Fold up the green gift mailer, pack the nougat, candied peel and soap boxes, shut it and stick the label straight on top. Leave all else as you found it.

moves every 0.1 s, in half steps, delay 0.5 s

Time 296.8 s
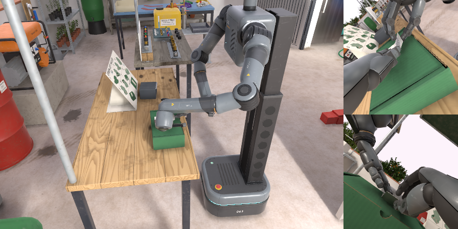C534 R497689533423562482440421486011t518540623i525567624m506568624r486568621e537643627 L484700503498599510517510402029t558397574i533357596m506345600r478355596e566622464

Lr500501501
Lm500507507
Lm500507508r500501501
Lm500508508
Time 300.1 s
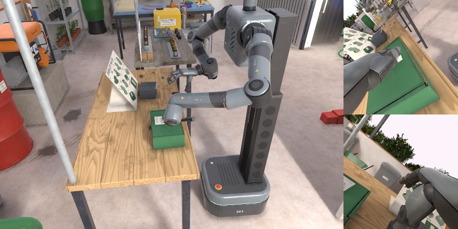C534 R502666577443582491419443488096t517487622i529605624m506607624r482607621e533626672 L495694503499600507518507402027t558397574i533357596m506349603r478356597e576614457

R504500502
hold
hold
hold
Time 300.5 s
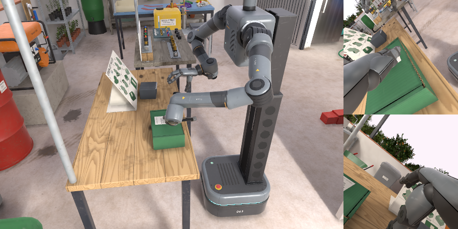C534 R502666577443582492419443488096t517487622i529605624m506607624r482607621e533626672 L495694503499600507517507402028t558397574i533357596m506347602r478356597e576614457

hold
hold
hold
hold
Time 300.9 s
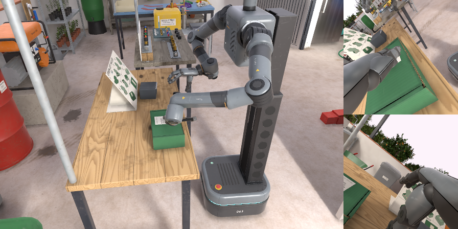C534 R502666577443582491419442488096t517487622i529605624m506607624r482607621e533626672 L495694503499600507517507402028t558397574i533357596m506347602r478356597e576614457

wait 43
L503502503
L512510513
L523522522
L518528516
L510526505
L500520497
L500516497
L500512500m500502502r500501501
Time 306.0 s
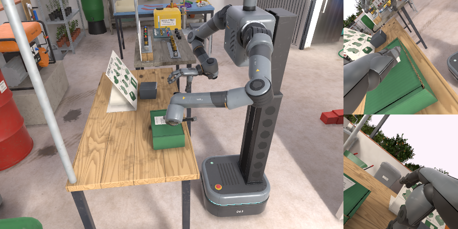C534 R502666577443582492419442488096t517487622i529605624m506607624r482607621e533626672 L496695504499600507517507402028t558397574i533357596m506347602r478356597e577614457

L500506500r500501502
L499492501m500504505
L493478501
L479480501m500504504
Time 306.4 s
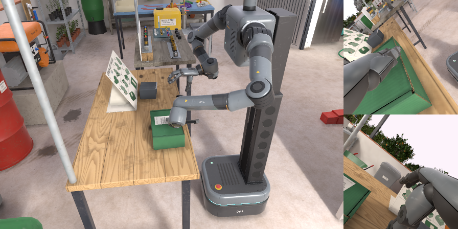C534 R503666577443582491419442488096t517487622i529605624m506607624r482607621e533626672 L499700506499600508517508402029t558397574i533357596m506345599r478356596e578617458

L468488497m500501501r500500499
L461496496m500499499
L461498496
L478510496m500499499
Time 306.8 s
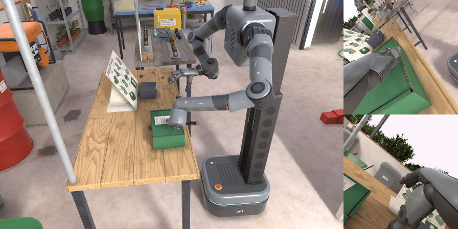C534 R503666577443582492419442488096t517487622i529605624m506607624r482607621e533626672 L499700506498600508517509402029t558397574i533357596m506345599r478355597e578617458

L493520495
L500520497
L503516497
L501512499r500501502
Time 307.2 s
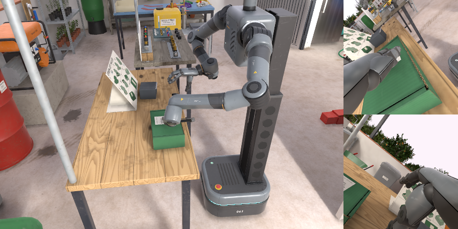C534 R502666577443582492419442488096t517487622i529605624m506607624r482607621e533626672 L491697506499600507517507402028t558397574i533357596m506348602r478356597e572618460

L500506500m500504504r500501502
L499492501i500501501m500505505r500501502
L494480503i500500501m500504505
L480480499m500503504r500501501
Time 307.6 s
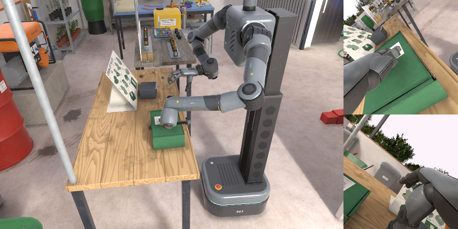C534 R503666577443582492419442488096t517487622i529605624m506607624r482607621e533626672 L489700505499600507517508402029t558397574i533357596m506345599r478356596e571620461

L468488497
L461496496m500499499
L462498497i500500499r500499499
L478508496e477502510
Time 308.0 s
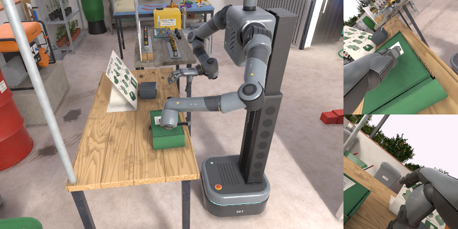C534 R502666577443582491419442488096t517487622i529605624m506607624r482607621e533626672 L489700505498600508517509402029t558397574i533357596m506346599r478355597e571620461

L493520495i500500499
L502522496
L501516499
L500512500
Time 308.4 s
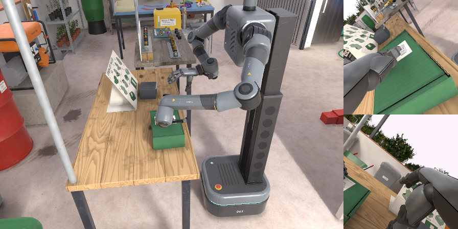C534 R502666577443582492419442488096t517487622i529605624m506607624r482607621e533626672 L483697504499600507517507402028t558397574i533357597m506348603r478356598e566621463

Li500500501m500503504r500501501
L501504499i500501501m500504505
L503500494i500501501m500505506r500502502
L503500489m500505506
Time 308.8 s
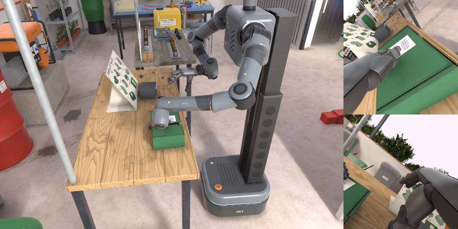C534 R503666577443582492419442488096t517487622i529605624m506607624r482607621e533626672 L480700504499600508517508402029t558397574i533357596m506345598r478355596e563622465

L502498482m500506506
L504482475m500506507
L505466470496498498500
L505456458496496498500m500502503
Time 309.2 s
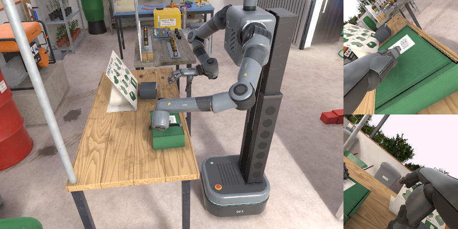C534 R503666577443582491419442488096t517487622i529605624m506607624r482607621e533626672 L480700503498600509517509402030t558397574i533357596m506344598r478355596e563622465

L502452443496494498500m500498498
L504452428496492498500m500497496
L505454420496490498500
L506456415496490498500e514460479
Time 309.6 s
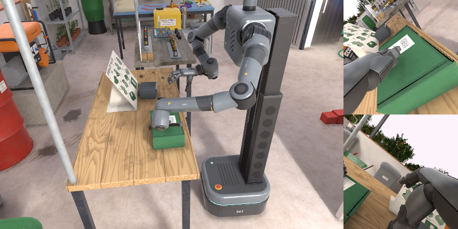C534 R502666577443582491419443488096t517487622i529605624m506607624r482607621e533626672 L481697500499600507517507402027t558397574i533358597m506350604r478356597e565619463

L505454414496490498500
L505454414496492498500
L504458422496492498500
L502472452496494498500
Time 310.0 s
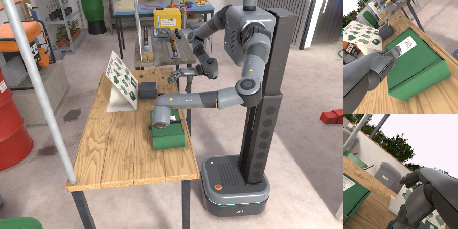C534 R502666577443582491419442488096t517487622i529605624m506607624r482607621e533626672 L482687486499600504523504403027t558397574i533358597m506348602r478356597e569612458

L501490483
hold
hold
hold
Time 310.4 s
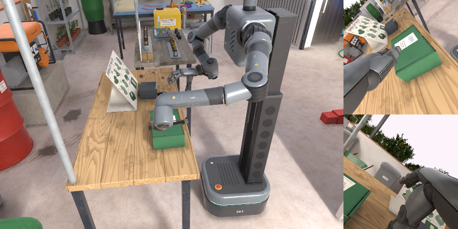C534 R502666577443582491419442488096t517487622i529605624m506607624r482607621e533626672 L483677468500600501529501404028t558397574i533358597m506347601r478356597e571605455

hold
hold
L500500500
hold
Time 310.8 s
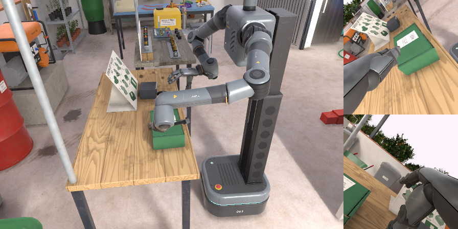C534 R502666577443582492419442488096t517487622i529605624m506607624r482607621e533626672 L483675464500600500531500405028t558397574i533358597m506347601r478356597e571604455

hold
hold
hold
hold
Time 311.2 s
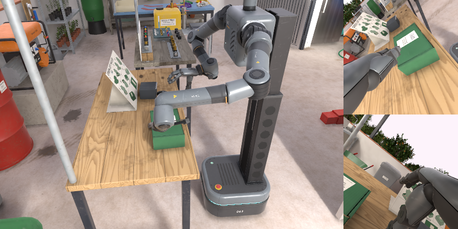C534 R502666577443582492419442488096t517487622i529605624m506607624r482607621e533626672 L483675464500600500531500405028t558397574i533358597m506347601r478356597e571604455

hold
hold
hold
hold
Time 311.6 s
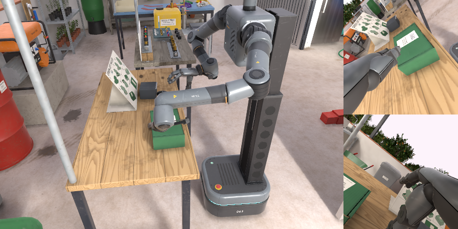C534 R502666577443582492419442488096t517487622i529605624m506607624r482607621e533626672 L483675464500600500531500405028t558397574i533358597m506347601r478356597e571604455

hold
hold
hold
hold
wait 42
done
